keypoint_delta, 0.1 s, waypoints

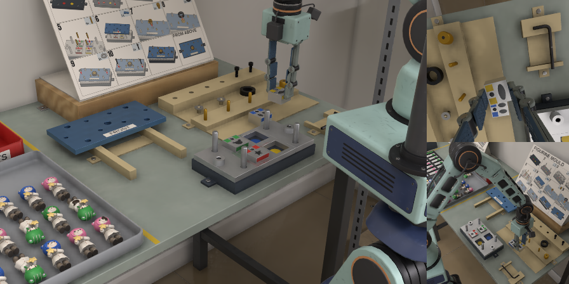R 170 552 1297, -1 100 1, 74 1 -68, 39. Base. Camera 1436, 1 48 88, 100 -2 0

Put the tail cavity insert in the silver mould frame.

R494478458528501472472499525 B500500500
